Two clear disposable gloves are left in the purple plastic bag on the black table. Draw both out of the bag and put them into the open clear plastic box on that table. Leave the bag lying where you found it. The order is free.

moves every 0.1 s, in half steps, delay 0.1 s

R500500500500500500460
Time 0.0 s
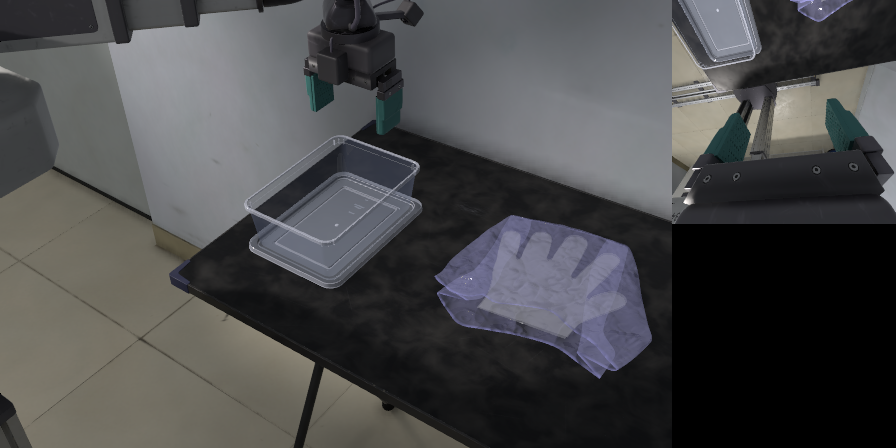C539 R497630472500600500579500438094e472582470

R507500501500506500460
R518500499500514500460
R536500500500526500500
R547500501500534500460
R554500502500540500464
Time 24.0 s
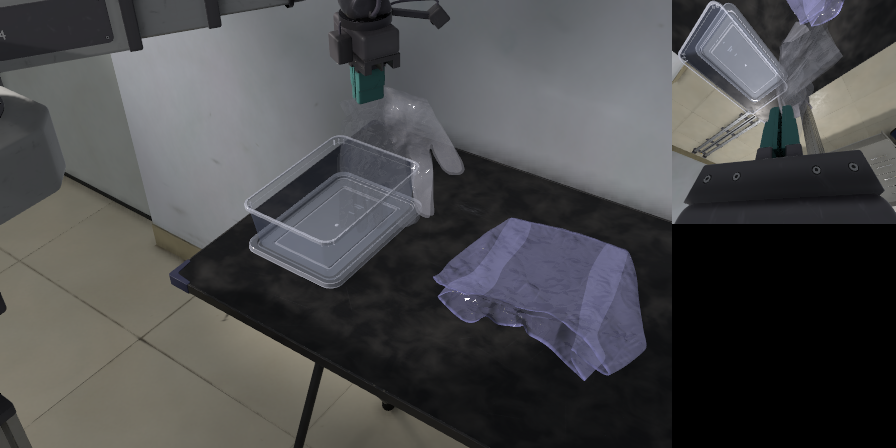C539 R501638499500600499544499410002e478590491

R453500580502458501500
R455500577500460500500
R460500568500464500500
R465500559502470501500
R472500549502476501500
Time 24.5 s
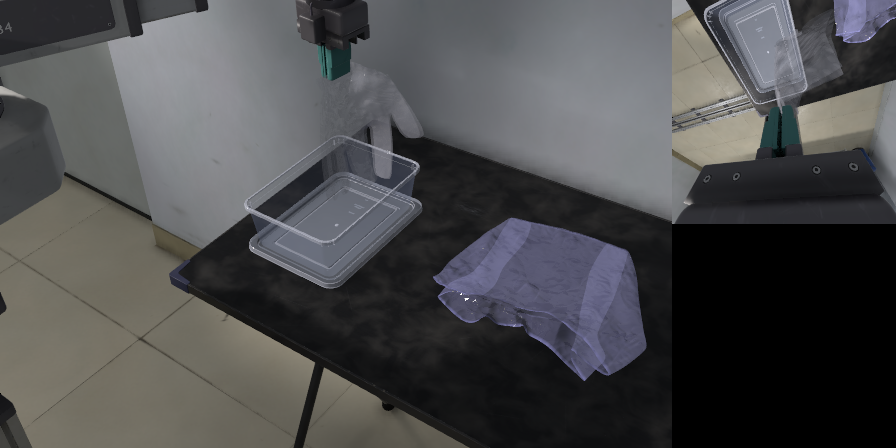C539 R490638518501600500571499430002e468590506

R479500537500482500500
R485500526500486500500
R492500514
hold
hold
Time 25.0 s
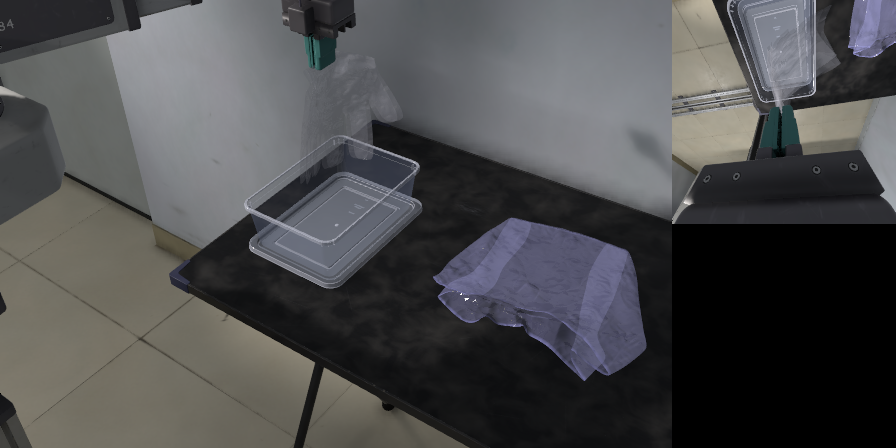C539 R486638525500600500579500439002e464590513

R500500500
hold
hold
hold
hold
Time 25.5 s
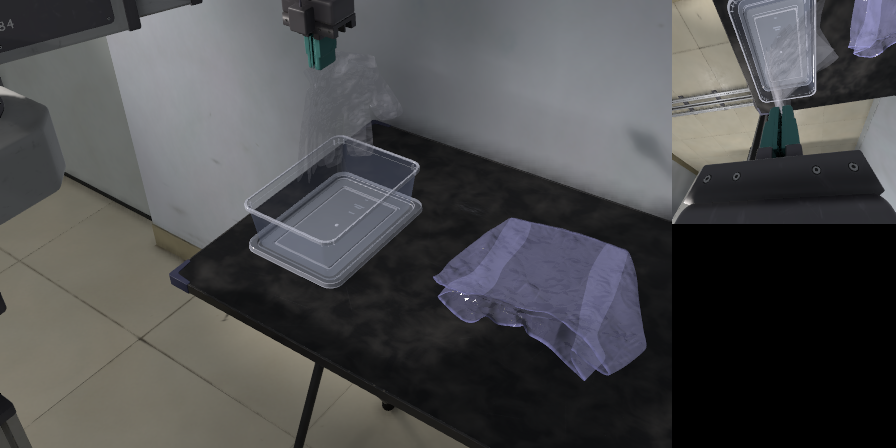C539 R486638525500600500579500439002e464590513

hold
hold
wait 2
R500502500
R500508500e500508500
R500518500e500518500
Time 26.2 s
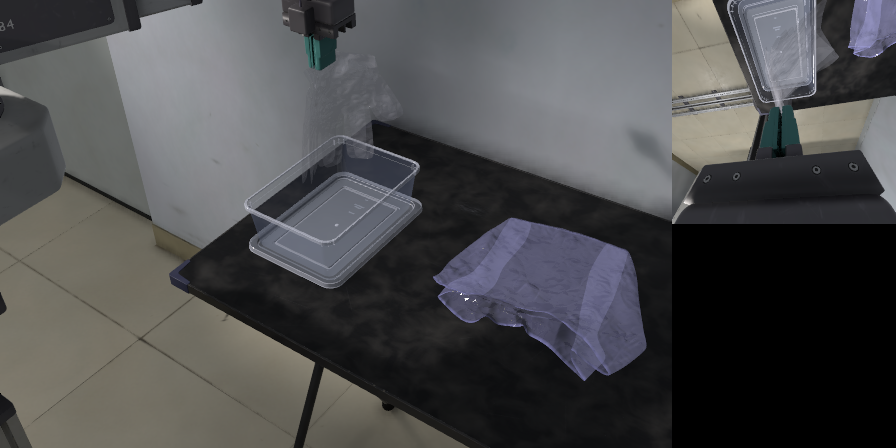C539 R486639525500600500579500439002e464590513

R500528500e500528500
R500538500e500538500
R500546500e500544500
R500554500e500548500
R500562500e500550500
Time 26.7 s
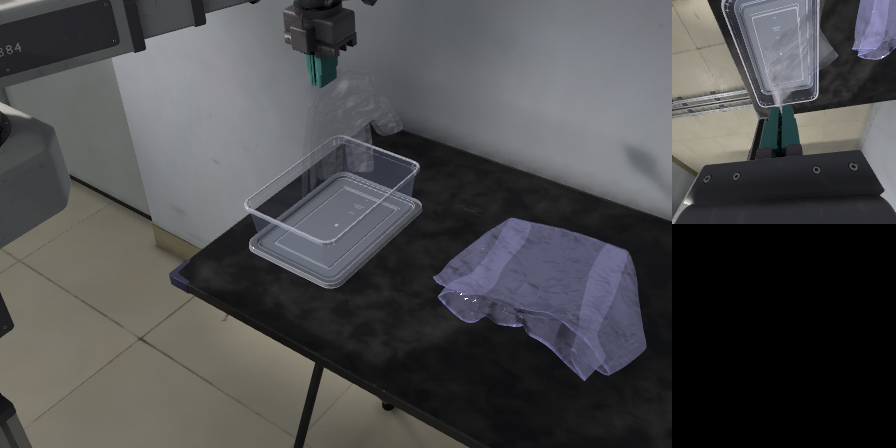C539 R486647525500600500579500439002e464597513

R500564500e500550500
R500560500e500548500
R500562500e500548500
R500562500e500550500
R500564500e500550500
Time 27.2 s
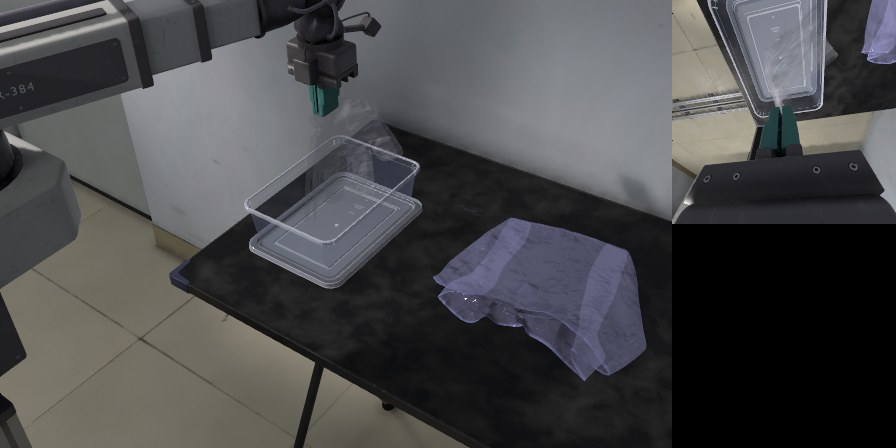C539 R486659525500600500579500439002e464609513

R500564500e500548500
R500564500e500550500
R500564500e500548500
R500564500e500548500
R500564500e500548500
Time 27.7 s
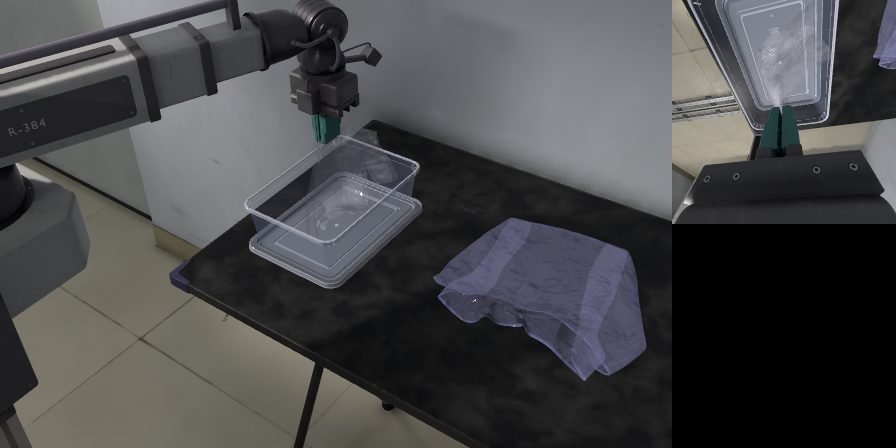C539 R486672525500600500579500439002e464622513

R500564500e500550500
R500564500e500550500
R500562500e500548500
R500562500e500548500
R500562500e500548500
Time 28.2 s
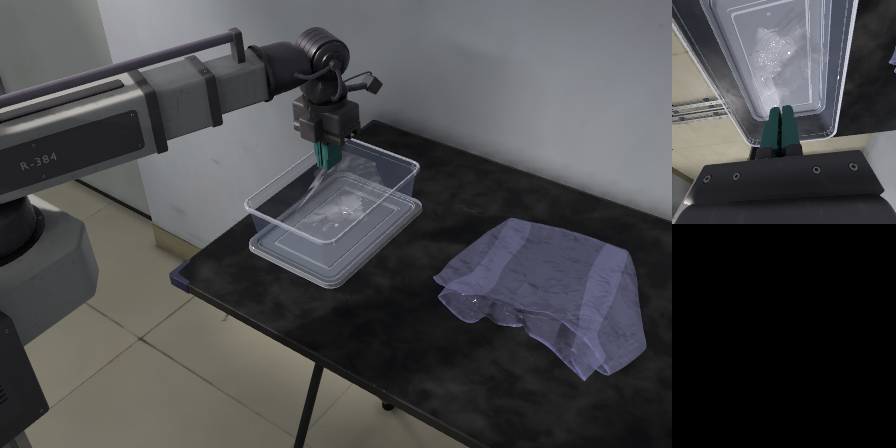C539 R486684525500600500579500439002e464634513

R500562500e500548500
R500562500e500548500
R500562500e500548500
R500564500e500550500
R500564500e500550500
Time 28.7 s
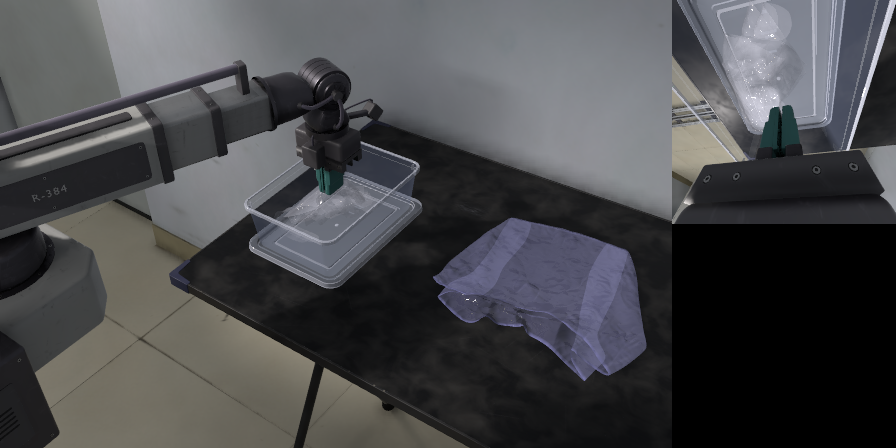C539 R486697525500600500579500439002e464647513

R500562500e500550500
R500556500e500548500
R500548500e500548500
R500538500e500538500
R500522500e500522500
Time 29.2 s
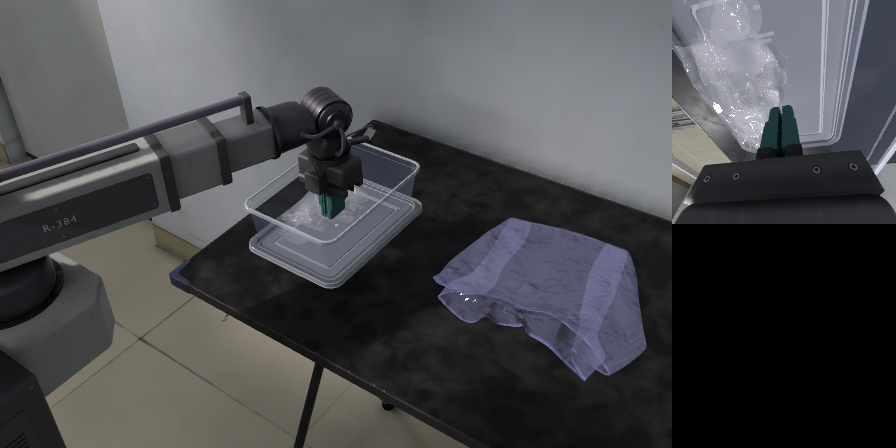C539 R486709525500600500579500439002e464659513

R500510500e500510500
R500502500
hold
hold
hold
hold
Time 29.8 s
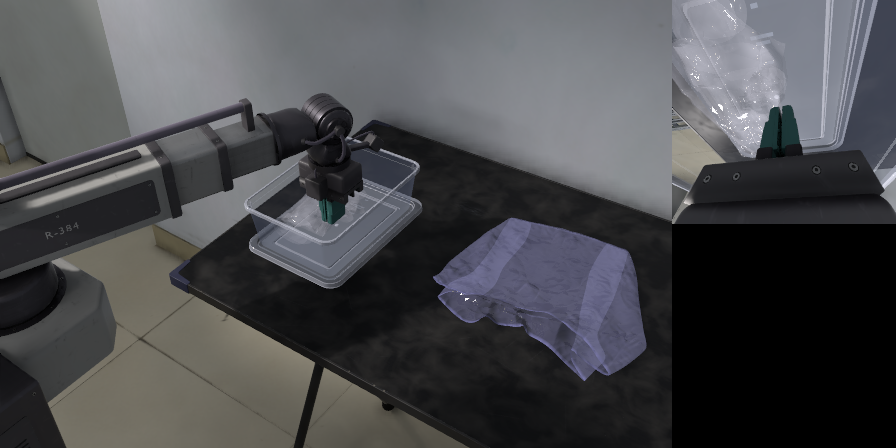C539 R486711525500600500579500439002e464662513

hold
R500500500500500500540
R500500500500500500540
R500500500500500500540
R500500500500500500540
R500500500500500500540
R500500500500500500536
hold
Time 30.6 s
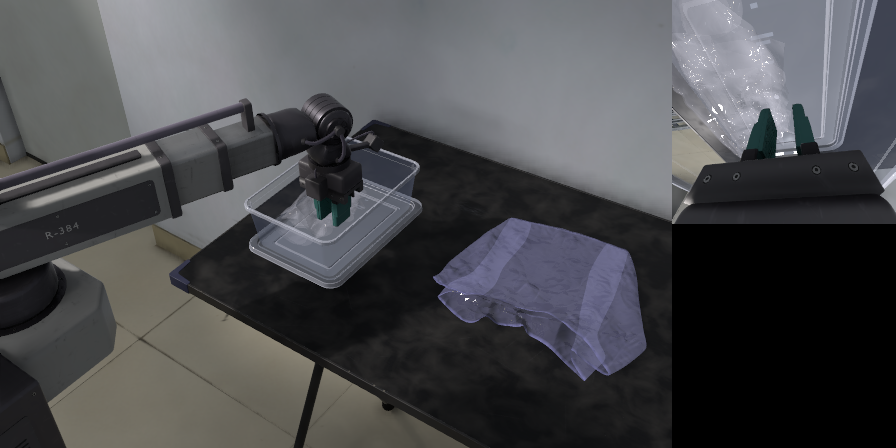C539 R486711525500600500579500439028e464662513

hold
hold
hold
hold
hold
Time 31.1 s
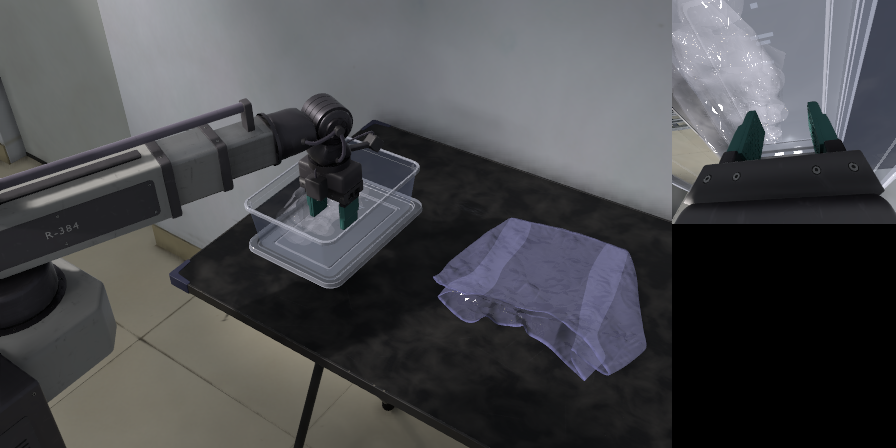C539 R486711525500600500579500439055e464662513

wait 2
R500494500
R500482500e500482500
R500466500e500466500
R500452500e500456500
R500440500e500450500
R500438500e500450500
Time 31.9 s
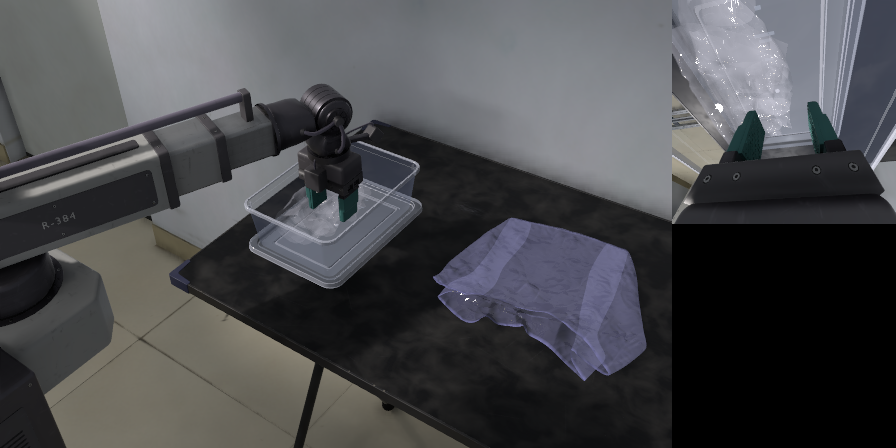C539 R486706525500600500579500439055e464657513

R500438500e500450500
R500438500e500450500
R500438500e500452500
R500436500e500452500
R500438500e500450500
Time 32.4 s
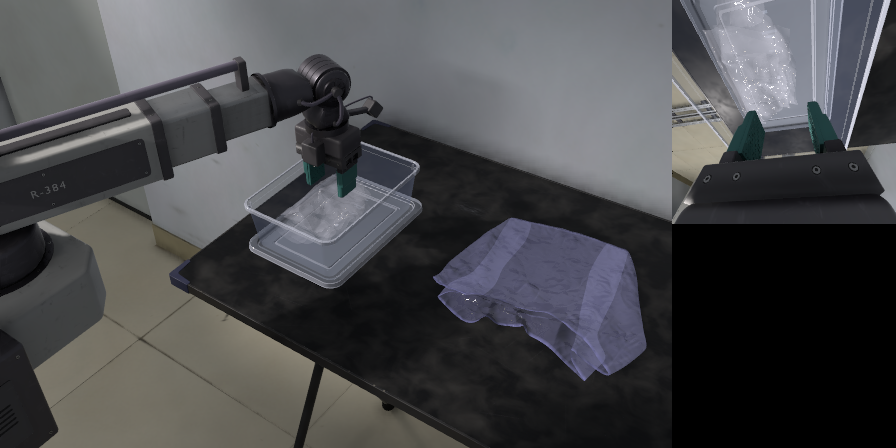C539 R486693525500600500579500439055e464644513

R500438500e500450500
R500444500e500452500
R500456500e500456500
R500474500e500474500
hold
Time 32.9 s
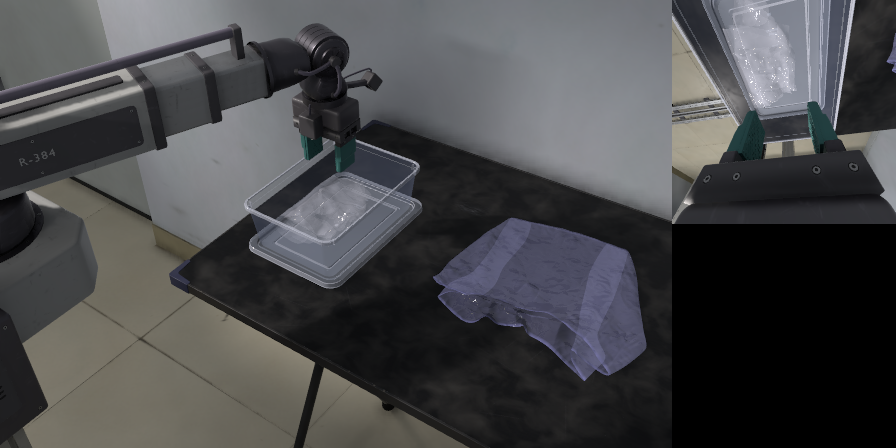C539 R486681525500600500579500439055e464632513

hold
hold
hold
hold
hold
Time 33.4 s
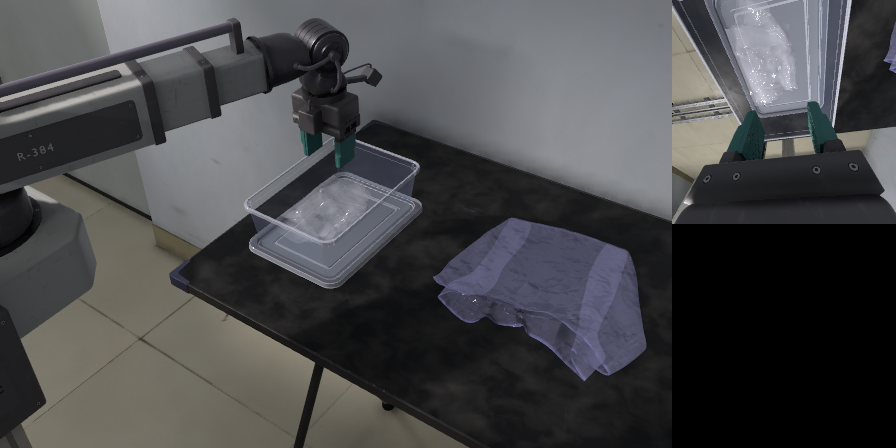C539 R486680525500600500579500439055e464631513

hold
hold
hold
hold
hold
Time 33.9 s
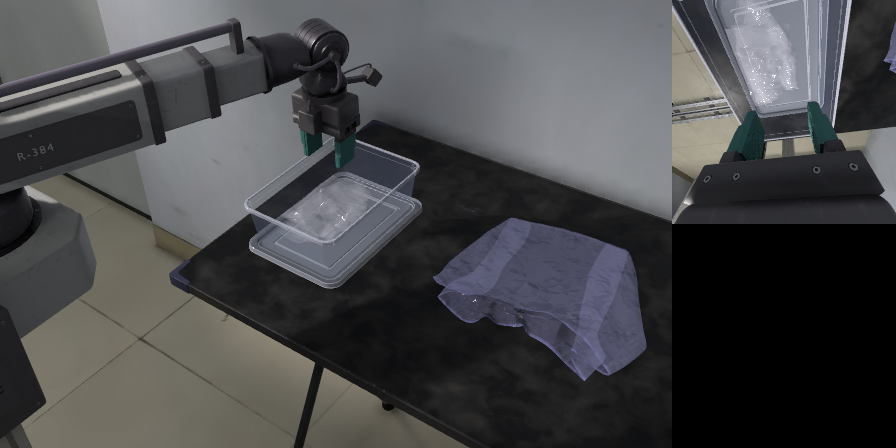C539 R486680525500600500579500439055e464631513

done
